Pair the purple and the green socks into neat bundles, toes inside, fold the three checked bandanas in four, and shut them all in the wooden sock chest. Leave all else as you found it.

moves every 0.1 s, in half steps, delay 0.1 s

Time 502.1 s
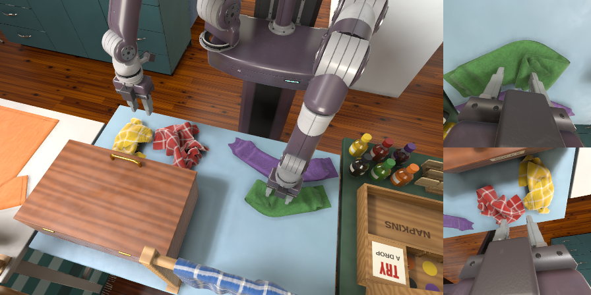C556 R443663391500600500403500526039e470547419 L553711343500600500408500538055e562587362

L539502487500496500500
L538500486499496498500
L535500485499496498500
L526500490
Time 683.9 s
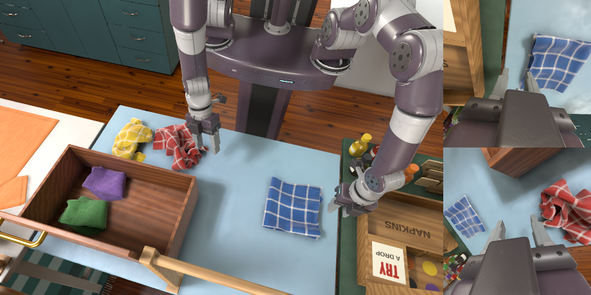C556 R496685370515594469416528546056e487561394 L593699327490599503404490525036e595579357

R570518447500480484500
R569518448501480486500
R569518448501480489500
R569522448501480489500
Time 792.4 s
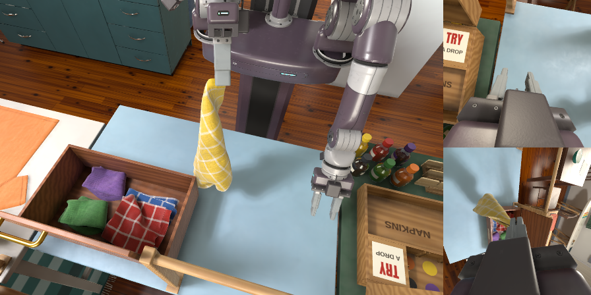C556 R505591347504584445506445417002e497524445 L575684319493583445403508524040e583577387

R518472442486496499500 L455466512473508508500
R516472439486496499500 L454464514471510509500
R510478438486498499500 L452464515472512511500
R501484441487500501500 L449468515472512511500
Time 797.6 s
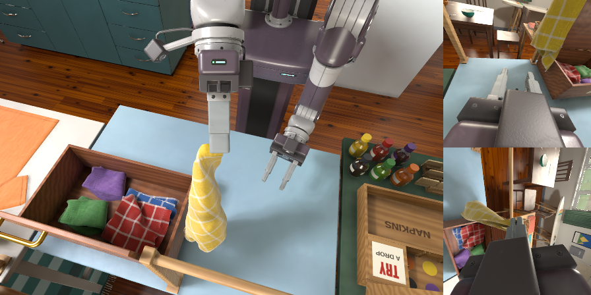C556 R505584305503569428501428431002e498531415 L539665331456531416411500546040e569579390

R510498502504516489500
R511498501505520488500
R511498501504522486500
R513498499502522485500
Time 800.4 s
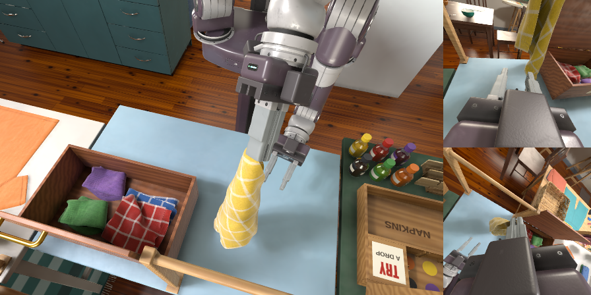C556 R518584303481576438419452466002e509538405 L539665331456531416411500546040e569579390

hold
hold
hold
hold
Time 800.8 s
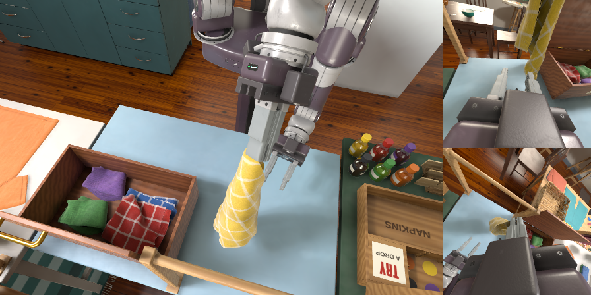C556 R518584303481576438419452466002e509538405 L539665331456531416411500546040e569579390

hold
hold
hold
hold
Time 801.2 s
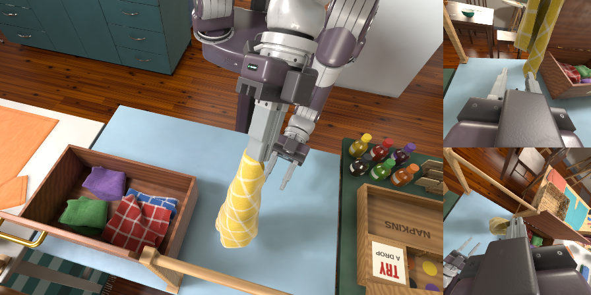C556 R518584303481576438419452466002e509538405 L539665331456531416411500546040e569579390

hold
hold
hold
hold
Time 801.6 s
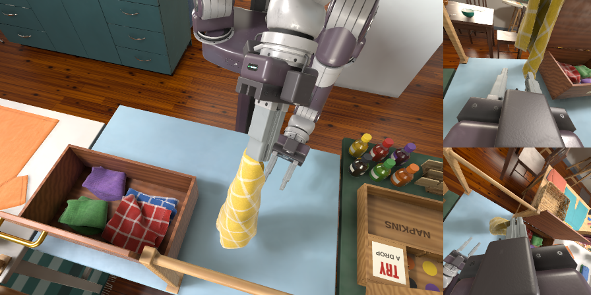C556 R518584303481576438419452466002e509538405 L539665331456531416411500546040e569579390

hold
hold
hold
hold
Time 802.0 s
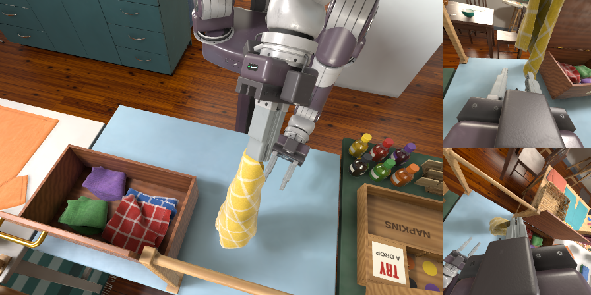C556 R518584303481576438419452466002e509538405 L539665331456531416411500546040e569579390

hold
L498498501500500500492
L494496500500496500500
L490494498498490501500
L481490493497482500500
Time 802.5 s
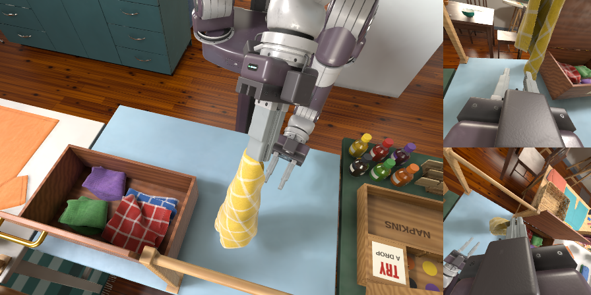C556 R518584303481576438419452466002e509538405 L539665331457531415411500545032e569578390

L472486490494476500500
L468482488493472501500
L467482489490472504500
L468482491487472503500
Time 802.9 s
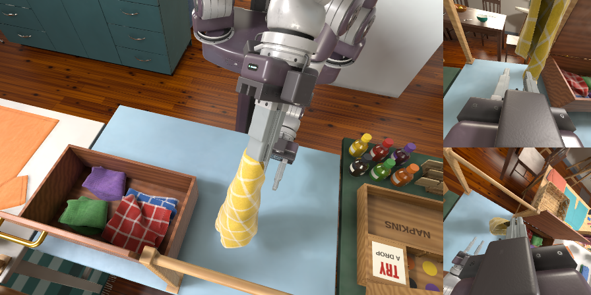C556 R518584303481576438419452466002e509538405 L533662328473527408404501528032e558580394

L474484491487474503500
L481486493490482504500
L487490498493490504500
L496494501496496501500
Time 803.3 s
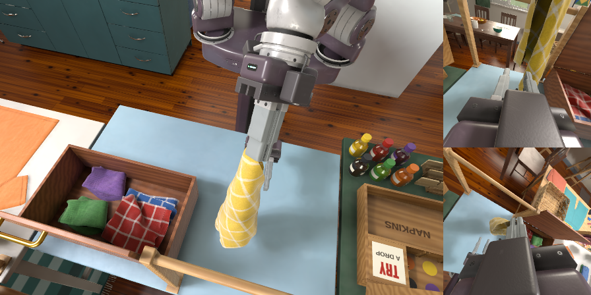C556 R518584303481576438419452466002e509538405 L528659326487519403401500513032e551583396

hold
hold
L502498493500500500496
L503498482
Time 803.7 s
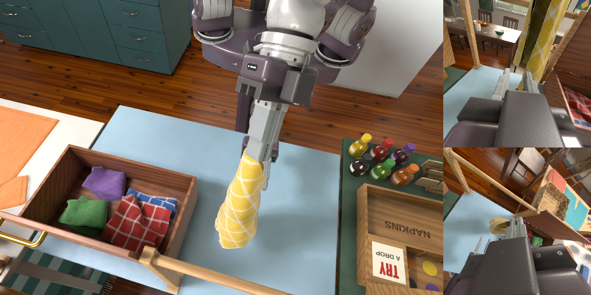C556 R518584303481576438419452466002e509538405 L528659326488518402401500512032e551583396

L504500468
L503500458
L499502453
L498504454
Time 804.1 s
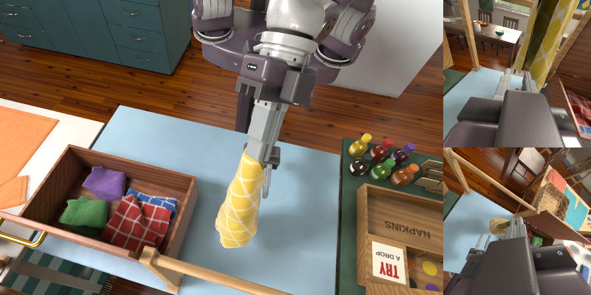C556 R518584303481576438419452466002e509538405 L528659319489518402401500512028e552584393

L495506464
L496504477
L498500491
Le491498487
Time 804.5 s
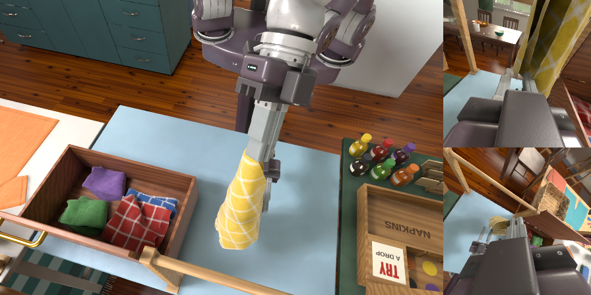C556 R518584303481576438419452466002e509538406 L527661311489518402401500512028e552587388

hold
hold
hold
hold
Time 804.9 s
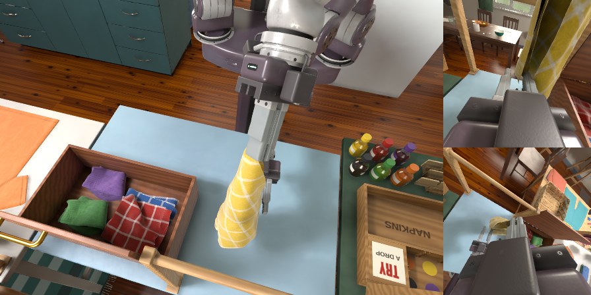C556 R518584303481576438419452466002e509538406 L527661311489518402401500512028e552587387

hold
hold
hold
hold
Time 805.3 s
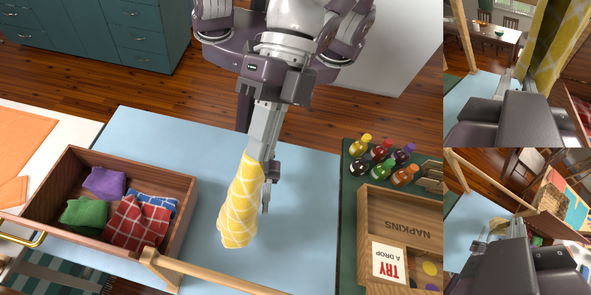C556 R518584303481576438419452466002e509538406 L527661311489518402401500512028e552587387

hold
hold
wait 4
L501498502500500500472
hold
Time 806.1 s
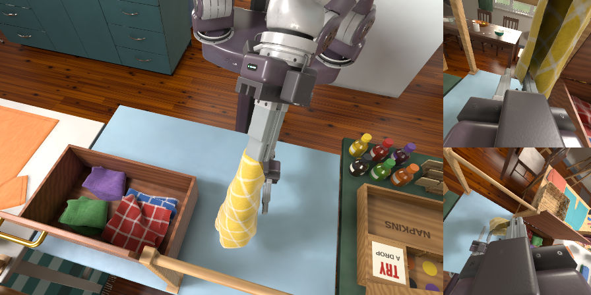C556 R518584303481576438419452466002e509538406 L527661311488518402401500512027e552587387

hold
hold
hold
hold
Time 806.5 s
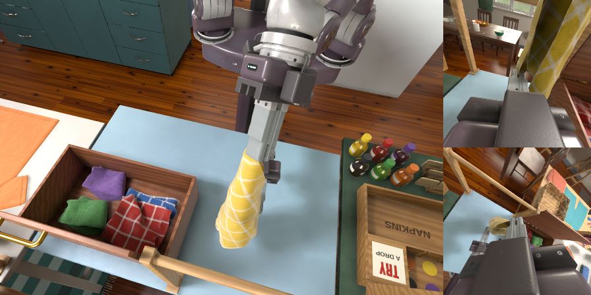C556 R518584303481576438419452466002e509538406 L527661310489518402401500512002e552587387

hold
hold
hold
hold
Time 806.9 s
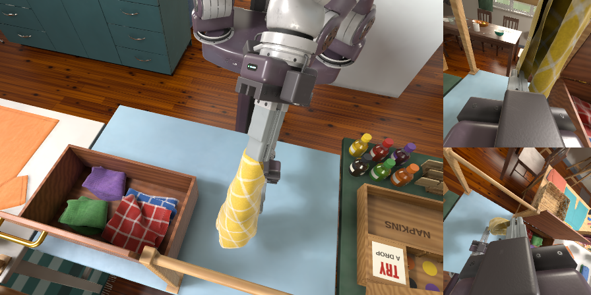C556 R518584303481576438419452466002e509538406 L527661310489518402401500512002e552587387

hold
hold
hold
hold
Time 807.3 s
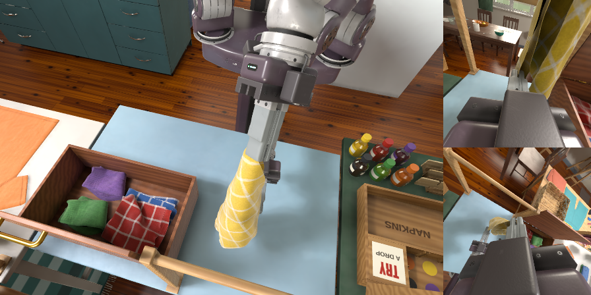C556 R518584303481576438419452466002e509538406 L527661310489518402401500512002e552587387

hold
hold
hold
hold
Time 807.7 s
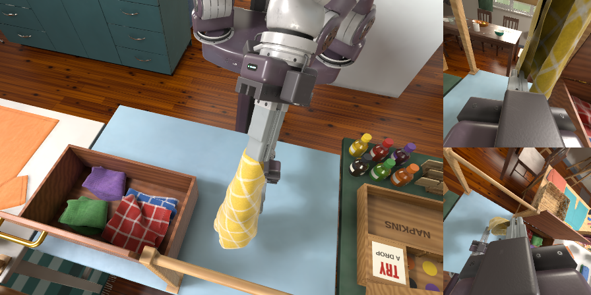C556 R518584303481576438419452466002e509538406 L527661310489518402401500512002e552587387

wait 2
R498498504501498502500 L504496502502500496500
R497498505501496502500 L508490501503502492500
R494500511501492502500 L517482498509506486500
R492500515503486503500 L527476498513510481500
R493500519505484503500 L533472498514512477500
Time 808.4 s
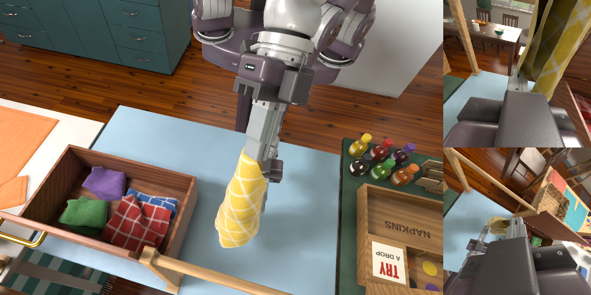C556 R517584304483577438421452462002e508537407 L530659310487524404401507515002e556580387

R493502519505484503500 L534470500515514474500
R491504521505484503500 L535470501513514473500
R491506523504482502500 L537470503513514473500
R491504523504482502500 L535470504512514474500
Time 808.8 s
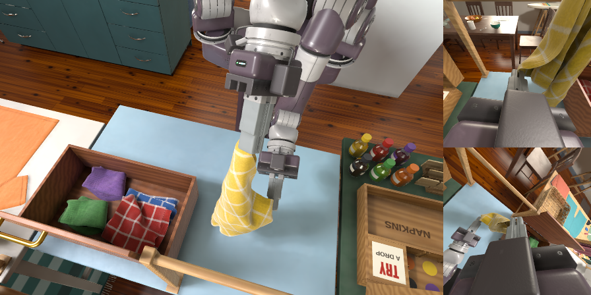C556 R515585308489579439428451451002e505534411 L537653310483536409406522527002e564568389

R493504525503484500500 L534470505512514474500
R494506527503484500500 L535472507512514474500
R492506528503484500500 L535470507510516472500
R493508525503484500500 L535470507510516472500
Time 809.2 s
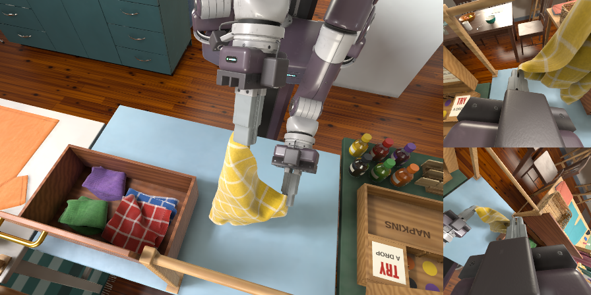C556 R514587312495580440434452442002e503532415 L543648311481547414414535538002e570560391

R494508527503484500500 L533472508510514472500
R494510529503484500500 L533472508508514472500
R494512532504484499500 L533470511508516472500
R495514536503484497500 L533468516510516472500
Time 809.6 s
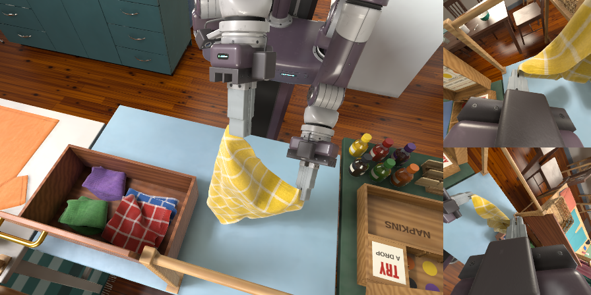C556 R512589318503581441442453433002e500529420 L551641312481558421430549552002e577550397

R494516539503484497500 L534468518512516474500
R496518541503482497500 L534468521512516474500
R497520542506482498500 L534468524510516475500
R497524545506484498500 L534470524510516475500
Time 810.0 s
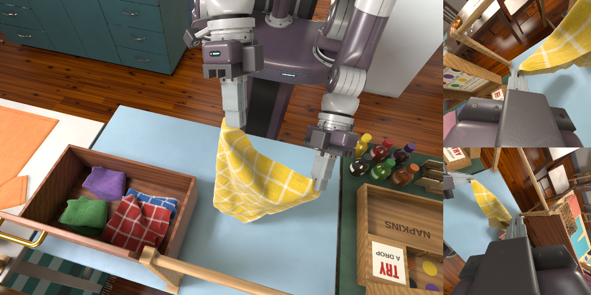C556 R511593326511582444450456425002e498527426 L558634316484568428447555564002e581542404

R497526545505484496500 L535470525512518474500
R498524544503484495500 L536472529513520475500
R500526545505484496500 L535476531513520475500
R501526547505484496500 L538480531513518475500
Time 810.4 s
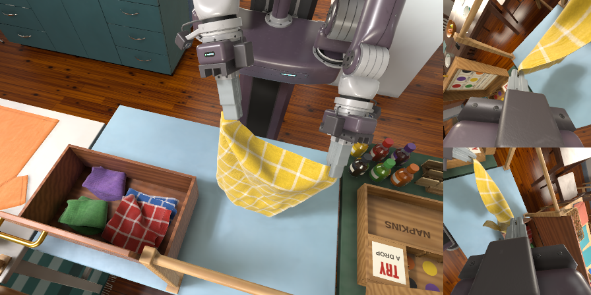C556 R510599335520583448458459419002e496526430 L565628322486576437467557575002e584536409

R502526546505484493500 L539484532513518475500
R505526546505484493500 L539488532513518478500
R508528546505484493500 L539492532514518480500
R508532549503484492500 L536494535513518481500
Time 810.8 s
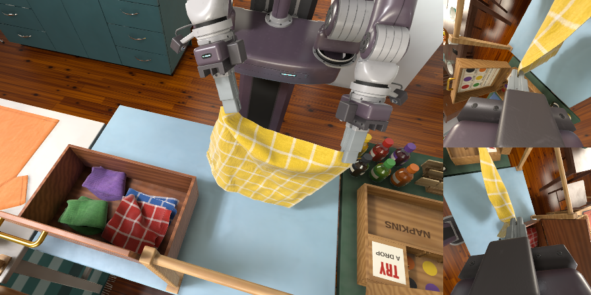C556 R510605344529583453466463413002e495525433 L573625329491584446488553584002e586532414

R509534550503484492500 L534494536513516481500
R509536553503484492500 L534496539514516483500
R511536552505484490500 L533496541512516484500
R509538550505484490500 L534496542514516485500
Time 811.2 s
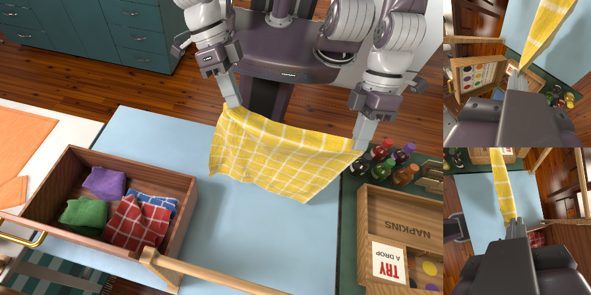C556 R512612355539582459474468409002e495525435 L580624337495589455505545589002e587530419

R511538549505484490500 L534498545514516485500
R511536546505486490500 L531498542512516487500
R511532543503488492500 L528500539512514490500
R509524532503490495500 L522500528509510492500
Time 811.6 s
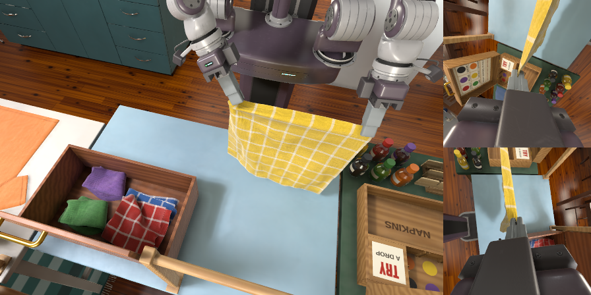C556 R514620365549580467481473406002e493525432 L587624346499593464520536591002e588528424

R506516522503494497500e499508498 L514500517506506495500e501472486
L508500509e500474482
hold
R497498500
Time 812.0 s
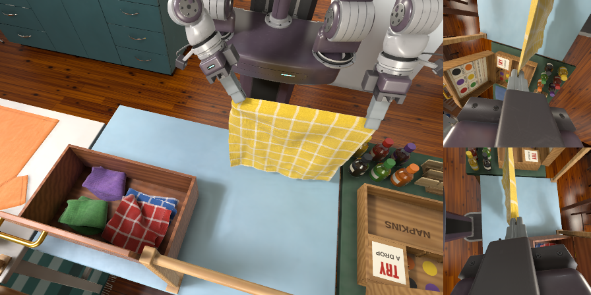C556 R516623368553580470484474405002e493526432 L589624350500595468525531592002e588525422

hold
L500498500499500498500
hold
hold
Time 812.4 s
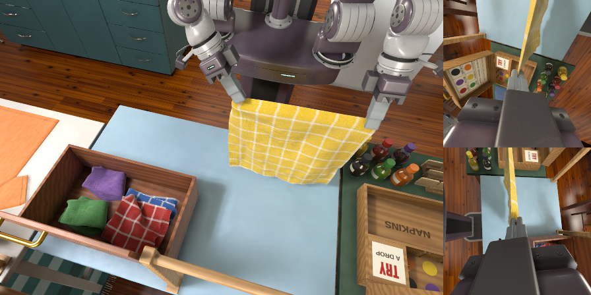C556 R516623369553580470484474405002e493526432 L589624350500595468525531592002e588525422

hold
hold
hold
hold
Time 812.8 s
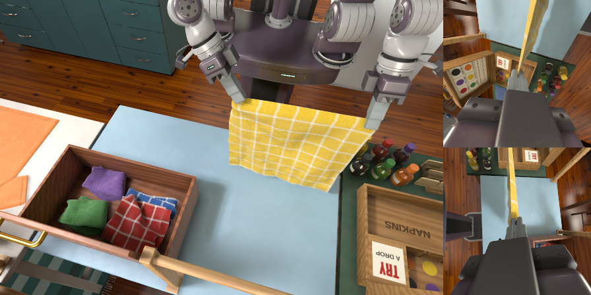C556 R516623368553580470484474405002e493526432 L589624350501595468525531592002e588525422

hold
hold
hold
hold
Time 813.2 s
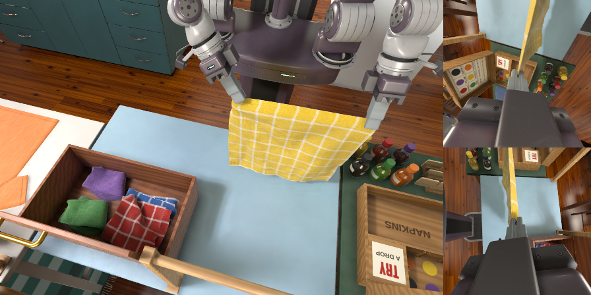C556 R516623368553580470484474405002e493526432 L589624350501595468525531592002e588525422

hold
hold
hold
hold
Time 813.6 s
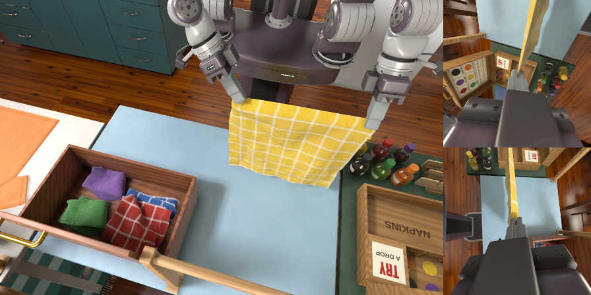C556 R516623368553580470484474405002e493526432 L589624350501595468525531592002e588525422

hold
hold
hold
hold
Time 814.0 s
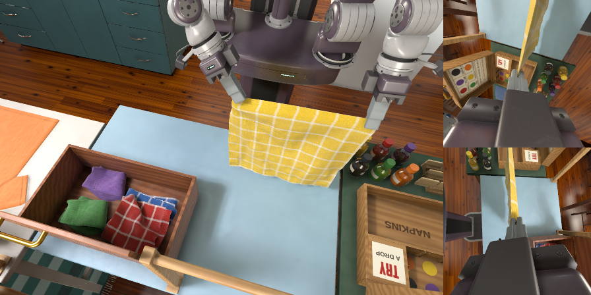C556 R516623368553580470484474405002e493526432 L589624350501595468525531592002e588525422

hold
hold
hold
R498506501 L502504499
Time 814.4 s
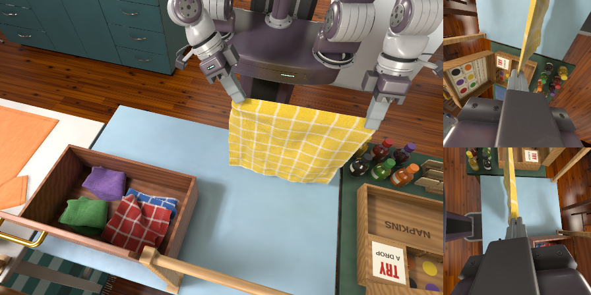C556 R516623368553580470484474405002e493526432 L589624350501595468525531592002e588525422

R497514500501500502500 L500512497
R496526495 L501526492
R495534488501500502500 L499536487
R493538480503500503500 L497538479
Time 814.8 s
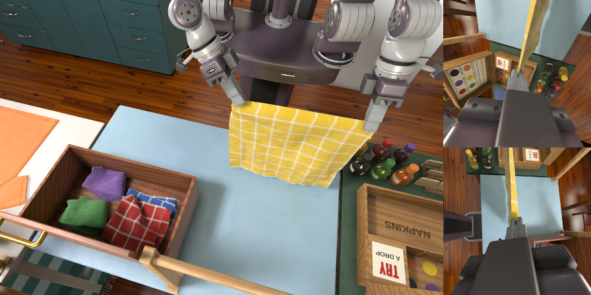C556 R516627368553580471485475404002e492528426 L589628349501595468525531592002e588525417

R491536471502500506500 L494536471500500500500
R488530465 L491530463501500502500
R486524462501502507500 L490524458
R484522461 L489522460501500502500
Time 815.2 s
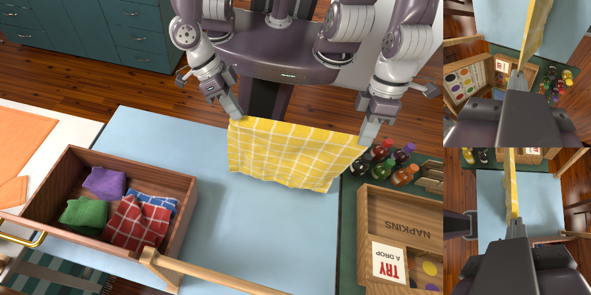C556 R514635362551581472486476404002e490532416 L588635343500595469525530592002e588528405

R486522462500502506500 L489524460
R486524462500502506500 L489524460
R487524461498502507500 L490524461498498501500
R486526462498502507500 L490526461
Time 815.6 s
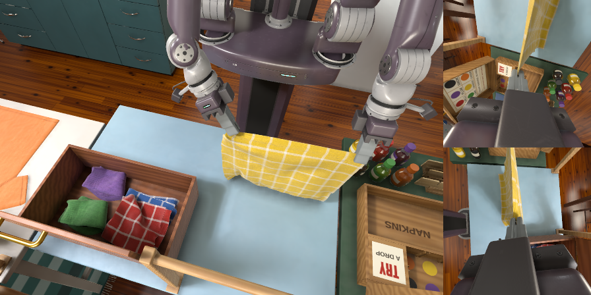C556 R512639354549583472486476404002e490535410 L586640335499595470526529592002e587530397

R487526464498502507500 L490526461500500500500
R487526464498502507500 L490526461500500500500
R486526462498502507500 L490528461
R486528462501502507500 L488530462500500500500
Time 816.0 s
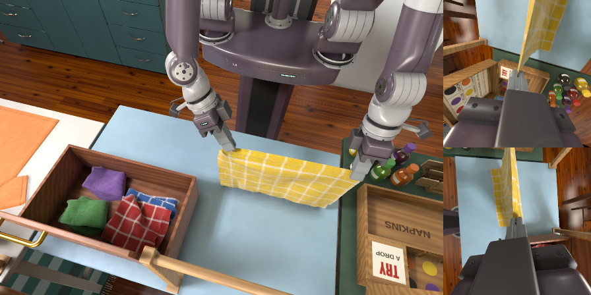C556 R510646345545584471486475404002e489541400 L584646326499596471525528593002e586537384

R487528464501502507500 L490530464
R487528464499502508500 L491530463498498501500
R485528465501502510500 L491530463500498503500
R487530466501502510500 L490530464
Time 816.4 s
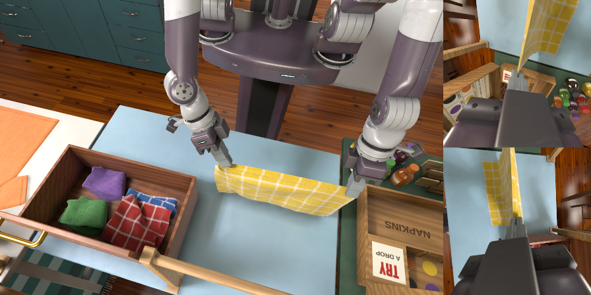C556 R508652338542586472487475404002e488546395 L582652319499596472525527593002e585541378

R487530466501502510500 L491530465500500500500
R485530465501502510500 L491530465
R485530465499502511500 L490530464
R487530466499504511500 L490530464
